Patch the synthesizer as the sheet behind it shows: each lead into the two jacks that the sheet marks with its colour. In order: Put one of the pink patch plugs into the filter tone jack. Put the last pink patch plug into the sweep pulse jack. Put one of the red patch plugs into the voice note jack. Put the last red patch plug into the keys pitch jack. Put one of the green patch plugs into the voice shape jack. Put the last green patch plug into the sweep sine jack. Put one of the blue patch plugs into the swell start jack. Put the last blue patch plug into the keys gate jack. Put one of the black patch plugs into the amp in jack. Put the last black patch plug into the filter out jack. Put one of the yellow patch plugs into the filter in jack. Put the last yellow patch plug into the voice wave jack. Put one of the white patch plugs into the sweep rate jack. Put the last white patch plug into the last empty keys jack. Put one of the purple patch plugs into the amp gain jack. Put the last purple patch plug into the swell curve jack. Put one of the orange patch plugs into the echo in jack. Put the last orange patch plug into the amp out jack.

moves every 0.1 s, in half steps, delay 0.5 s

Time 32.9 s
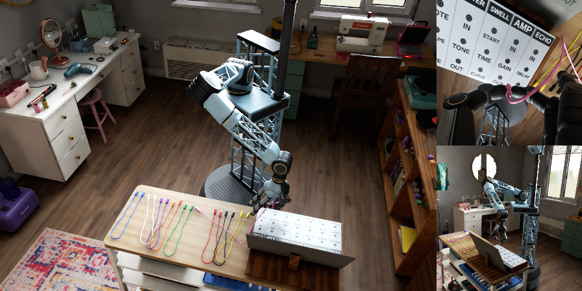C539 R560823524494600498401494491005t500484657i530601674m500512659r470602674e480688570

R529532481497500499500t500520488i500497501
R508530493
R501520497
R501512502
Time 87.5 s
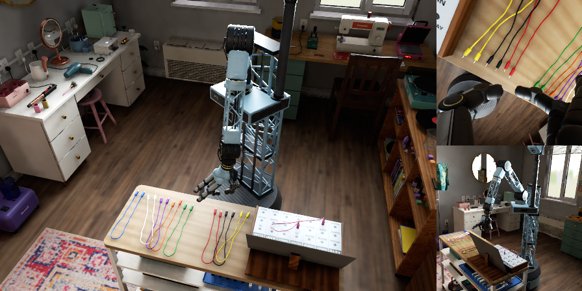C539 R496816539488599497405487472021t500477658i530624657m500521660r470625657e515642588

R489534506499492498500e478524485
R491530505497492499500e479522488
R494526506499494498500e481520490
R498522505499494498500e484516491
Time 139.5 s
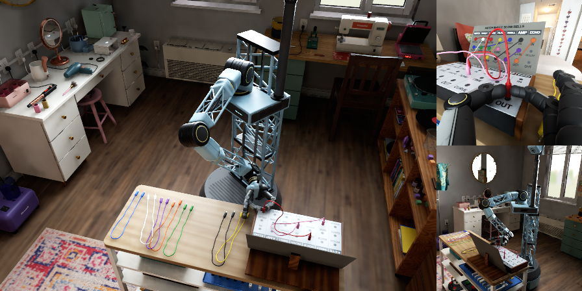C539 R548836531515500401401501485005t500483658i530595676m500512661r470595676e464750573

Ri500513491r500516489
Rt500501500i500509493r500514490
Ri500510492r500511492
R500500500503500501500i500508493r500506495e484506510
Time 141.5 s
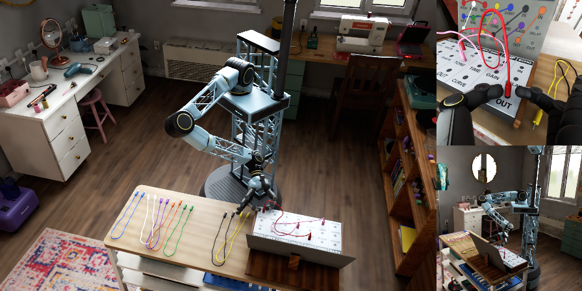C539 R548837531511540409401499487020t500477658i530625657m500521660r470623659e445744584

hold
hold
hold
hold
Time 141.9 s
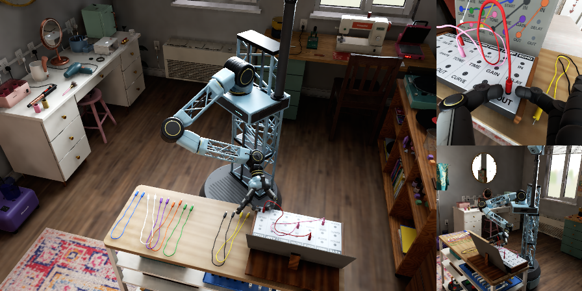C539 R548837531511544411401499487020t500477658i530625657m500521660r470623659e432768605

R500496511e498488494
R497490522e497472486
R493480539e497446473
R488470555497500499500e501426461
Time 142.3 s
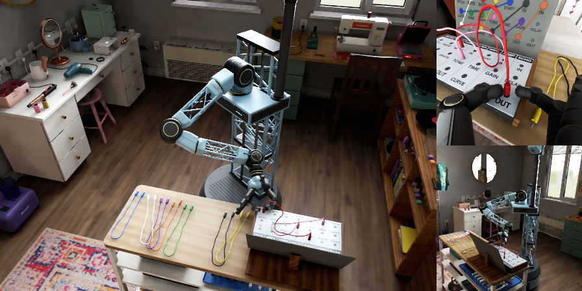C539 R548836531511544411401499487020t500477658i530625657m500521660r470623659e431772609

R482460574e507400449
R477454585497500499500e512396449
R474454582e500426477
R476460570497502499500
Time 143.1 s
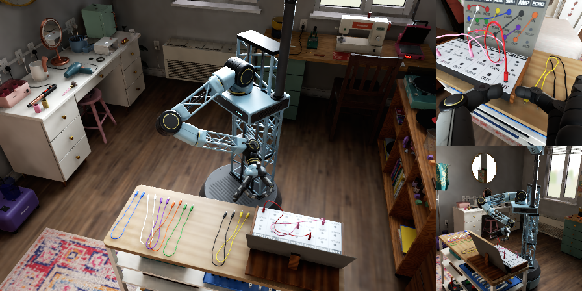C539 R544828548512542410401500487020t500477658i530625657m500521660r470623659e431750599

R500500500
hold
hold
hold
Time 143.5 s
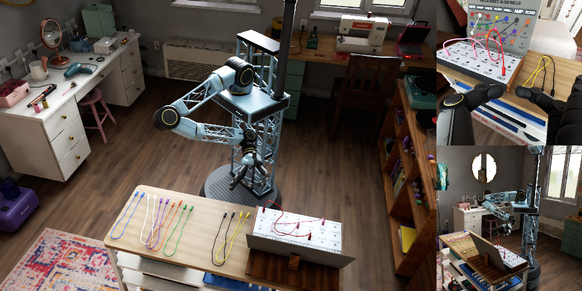C539 R540822559512541410401501487020t500477658i530625657m500521660r470623659e429746600

R504498499499498498500
R510498499499496496500
R516498496500494494500e504486492
R521498494501492491500e508478487
R525496493500490489500e507472485
R530496494499488485500e509472484
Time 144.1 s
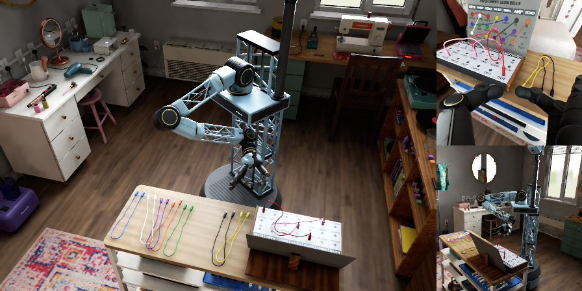C539 R540822559512541410401501487020t500477658i530625657m500521660r470623659e429746600

R534494494501486485500e509466484
R538494495503484484500e512460481
R542496498506482481500e518456479
R545496501506480481500e519452476
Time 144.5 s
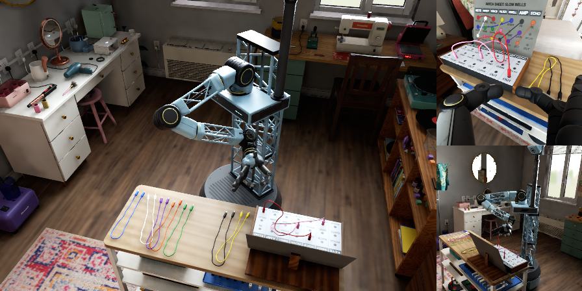C539 R544821558518540410402506483020t500477658i530625657m500521660r470623659e430743598

R547496502508478482500e522450477
R549496506511476483500e524444477
R550498510515476482500e527436473
R550502514517474483500e527436475
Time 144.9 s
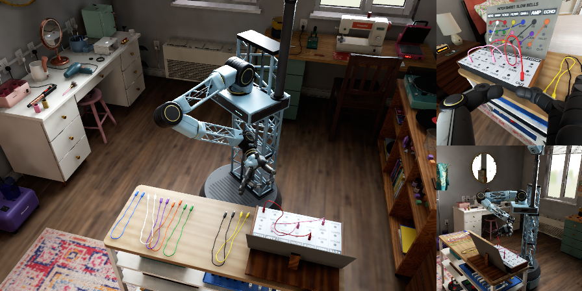C539 R554820557534538414406520472020t500477658i530625657m500521660r470623659e433735593

R547504517521474486500e532432476
R542504521522472490500e535432479
R537508527525472493500e539430480
R532510529528474496500e542428481
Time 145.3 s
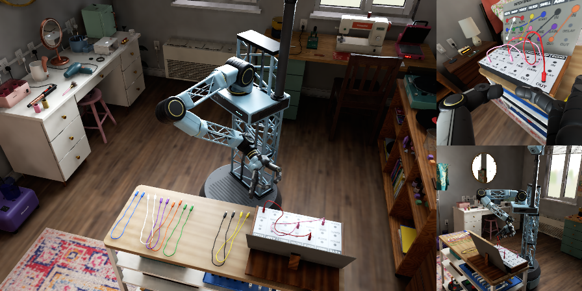C539 R563819558550538422414532460020t500477658i530625657m500521660r470623659e437727589

R526514531530474500500e546426481
R517514530531476504500e550426484
R509516531532478508500e550424486
R500518530532480512500e551424488
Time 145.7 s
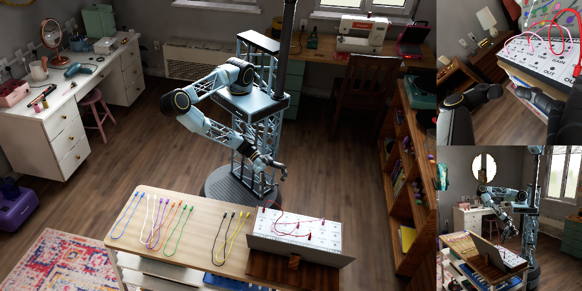C539 R573820562567542439426547451020t500477658i530625657m500521660r470623659e444714584

R490518527532482518500e550424493
R481516524531484523500e552424496
R473516518528488526500e556428497
R464514511527492529500e556430501
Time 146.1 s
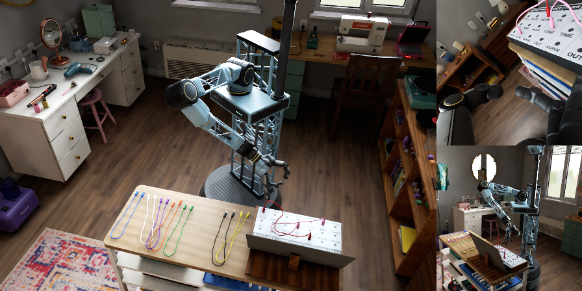C539 R579824570576555465435559452020t500477658i530625657m500521660r470623659e455696579

R458510507524494532500e557432505
R453506500520498533500e555436506
R451502494518500534500e554440508
R447498489515502535500e553442511
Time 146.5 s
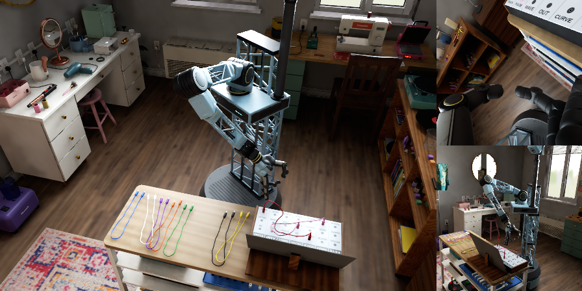C539 R576828575571569485433560457020t500477658i530625657m500521660r470623659e463684578

R441494483512506538500e552442513
R444488480509508537500e548446515
R446484475506508534500e545452514
R450480473503508533500e543456514
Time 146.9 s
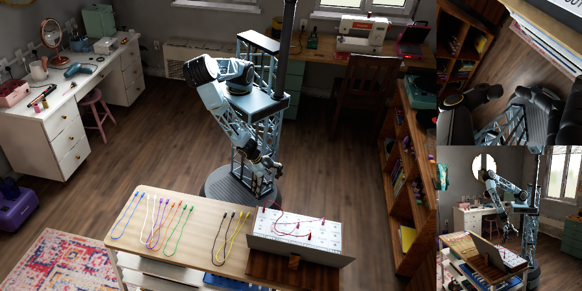C539 R565830577552585501420549466020t500477658i530625657m500521660r470623659e477668580

R452478473500510530500e541460515
R456476471499510528500e538464516
R460474472499510526500e533468516
R465476474497508522500e530472513
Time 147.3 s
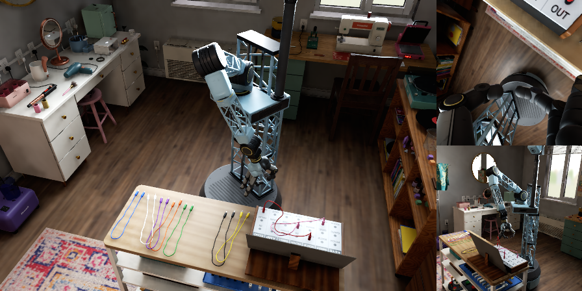C539 R553829573532595505409532473020t500477658i530625657m500521660r470623659e484659582

R470478477496508518500e527476511
R474478480495506517500e523480511
R479480484495506515500e518484508
R485484488496504512500e515488505
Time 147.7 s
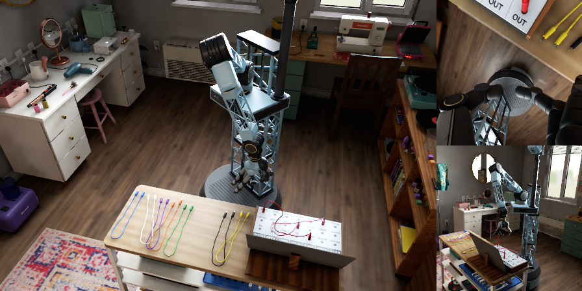C539 R542824566509600503402510481020t500477658i530625657m500521660r470623659e492649586

R490492491498502507500e512492504
R494496496499502504500e507496502
Re503498501
R500498500
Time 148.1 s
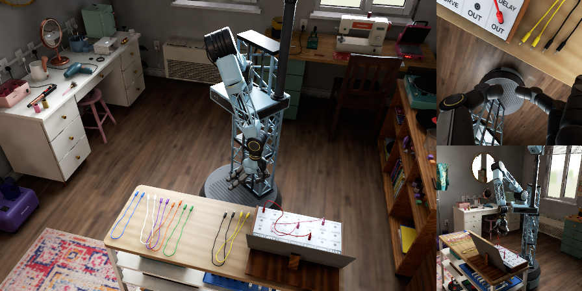C539 R536819562497600500401497486020t500477658i530625657m500521660r470623659e497645589

hold
hold
R504506494
R511514483
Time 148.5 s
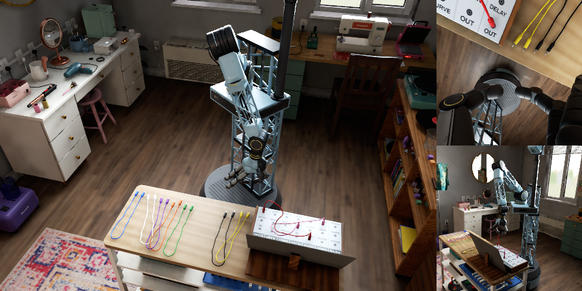C539 R534818561493600499401493488020t500477658i530625657m500521660r470623659e498644589

R521530465
R530542447
R535548439
R537550436e522560454
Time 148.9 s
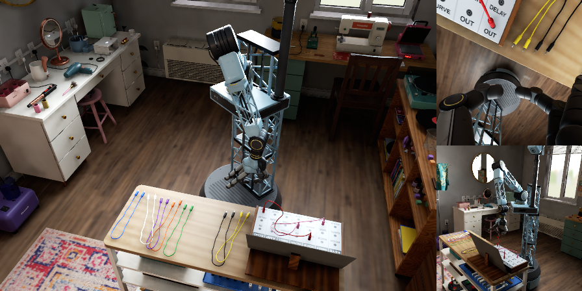C539 R534818560493600499401493487020t500477658i530625657m500521660r470623659e498644589

R535546439e521558458
R530542442e517554464
R521528452e510540475
R512516462497500499500e503526484
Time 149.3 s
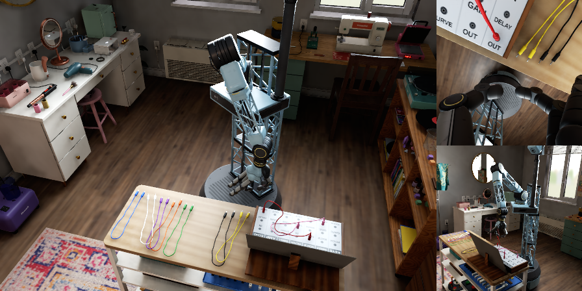C539 R539825552493600500401493487020t500477658i530625657m500521660r470623659e499651583

R505506466e497518491
R502506470e497516492
R503504478e499510496
R502500489e499506498
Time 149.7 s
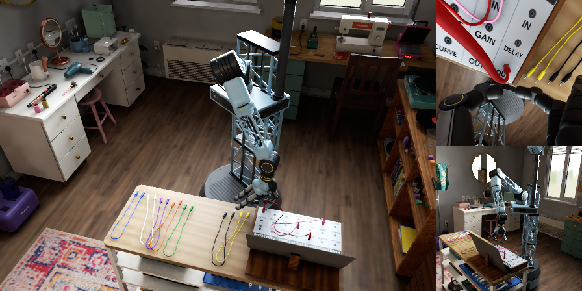C539 R546834539493600500401493487020t500477658i530625657m500521660r470623659e502665574

R501500496e499504498
R499500498
hold
hold
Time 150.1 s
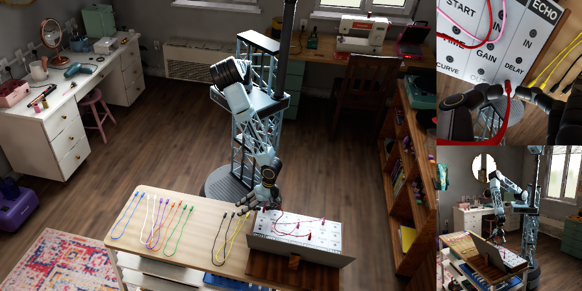C539 R548836531494600499401494487020t500477658i530625657m500521660r470623659e502670571

hold
R499498503
hold
Rt500502500m500498500r500502498
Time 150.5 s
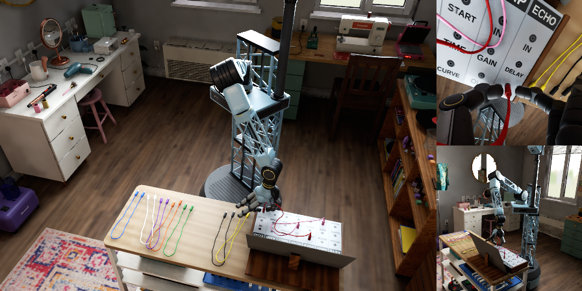C539 R548837531494600499401494487020t500477658i530625657m500521660r470623659e502671571

R500498500t500505500m500495500
hold
Rt500504500m500495500
Rt500504500m500495500
Rt500498500m500495500
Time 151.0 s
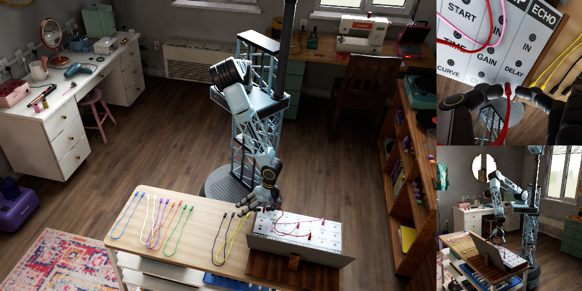C539 R548836531494600499401494487020t500477658i530625657m500521660r470623659e502670571

Rt500502498m500495497r500502498
Rt500510493i500496503m500484489r500499501
Rt500518488i500493506m500475481r500496504
Rt500519488i500492506m500472480r500493506
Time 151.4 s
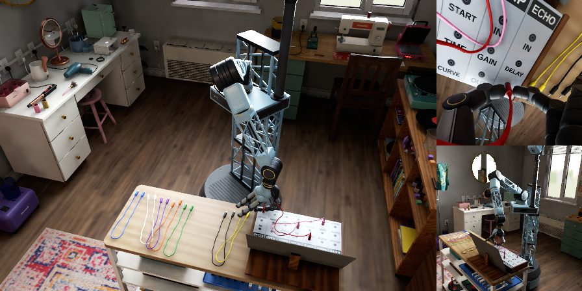C539 R548836531494600499401494487010t500482658i530625657m500515660r470622659e502670571

Rt500520488i500492506m500472481r500491506
R498494501i500492506r500492506
R498492501i500492505r500492505
R498486501i500492505r500492505
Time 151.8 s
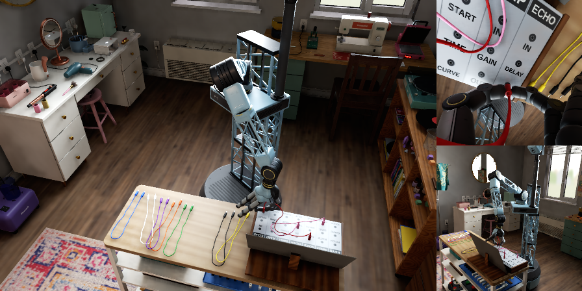C539 R548836531494600499401494487007t500482657i530622659m500512659r470621661e502670571

R498480501i500492505
R498478501i500492505r500493504
R501478502i500492505m500471480
R503458501
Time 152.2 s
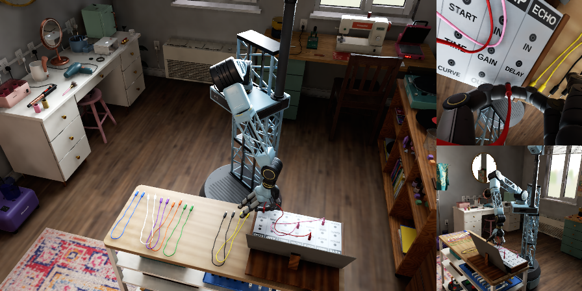C539 R548836531494600499401494487006t500483657i530611667m500512659r470610669e502670571

R502434499500498500500i500496502r500497501e487456528
R500416500500494500500e483446536
R504414499502486499500r500497501e479448537
R519426489500468500500i500498500r500496502e482468526
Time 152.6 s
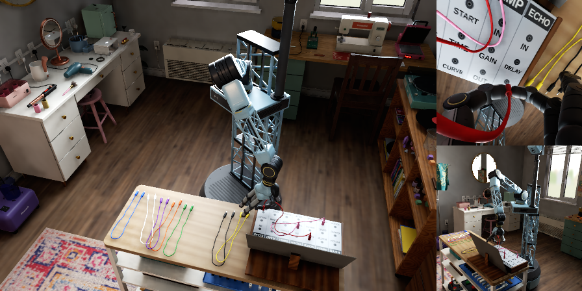C539 R547832531494600499401494487006t500483657i530603673m500512659r470603673e501668572

R538444476500450500500e486492509
R562470461500436500500i500498501e499522485
R580488450500428500500e510544469
R591500444500426500500e520556461
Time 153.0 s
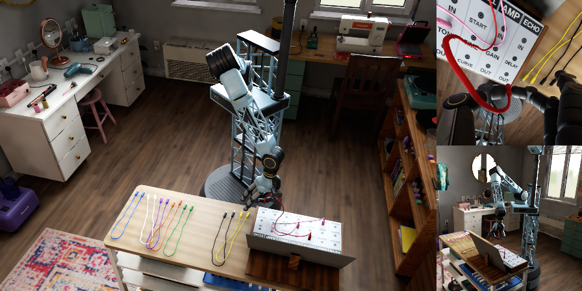C539 R548818531494600498401494484006t500483657i530597676m500512659r470598675e498659578

R592500442497426499500e524558460
R592500444497428499500e526562461
R591500444497428499500e529564462
R592500444499426498500e534568464
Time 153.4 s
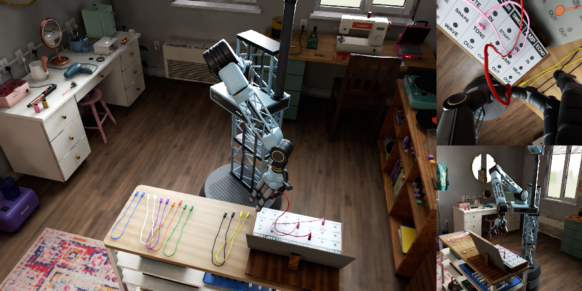C539 R560807523495600496419494442006t500483657i530595676m500512659r470595677e497660578

R592500442499426496500e539566467
R590500442499428496500e544572467
R591500444497428499500
R589500445497428499500
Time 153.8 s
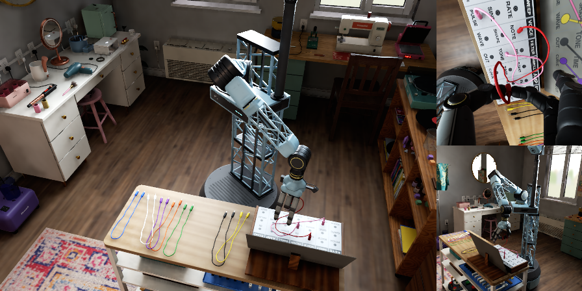C539 R580808511499600494461494408006t500483657i530595677m500512659r470595677e502673569

R589500445497432499500
R587500446497444499500
R586504448497458499500
R571518455497476499500
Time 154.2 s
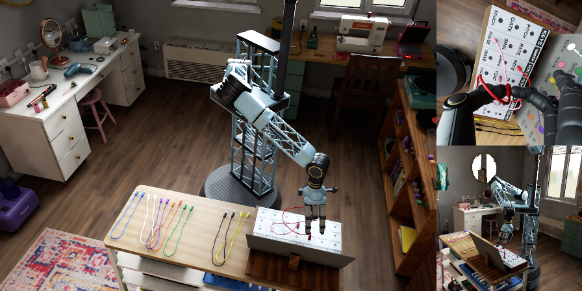C539 R597807500503600495508495400006t500483657i530595677m500512659r470595677e509685564

R550538467497490499500
R527558482
R511572494
R500576500
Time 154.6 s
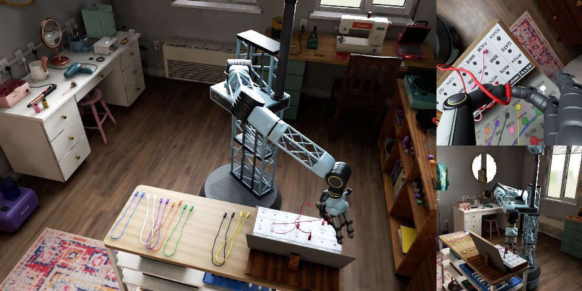C539 R616808488506600497552495414005t500483657i530595677m500512659r470595677e524701559

R498570501e510536499
R501548502e511520500
R501526502
R497508499
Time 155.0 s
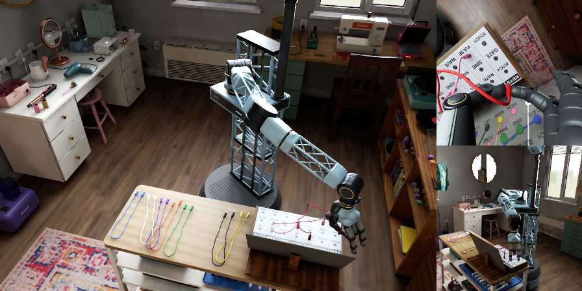C539 R626820482507600498558494419005t500483657i530595677m500512659r470595677e539717558

hold
hold
hold
hold
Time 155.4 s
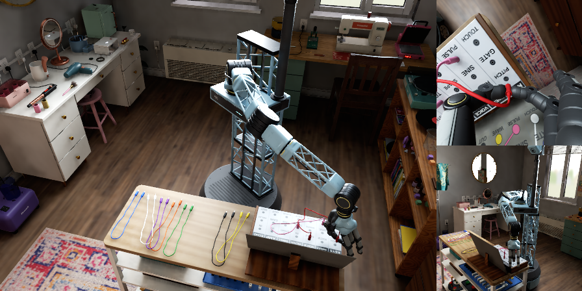C539 R626831482507600497558494419005t500483657i530595677m500512659r470595677e542722558

hold
R501502502
R501506504
R501512508503500501500
R501514508
R502514506
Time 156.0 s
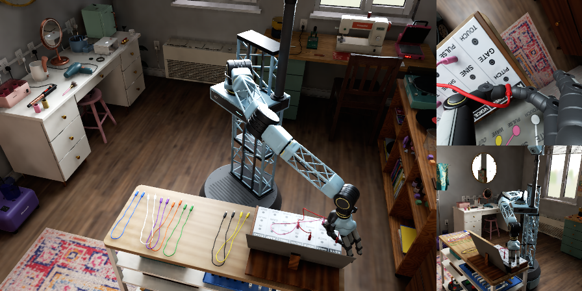C539 R626831482507600497558494419005t500483657i530595677m500512659r470595677e541722558

R501512502
R499508503
R499506503
hold
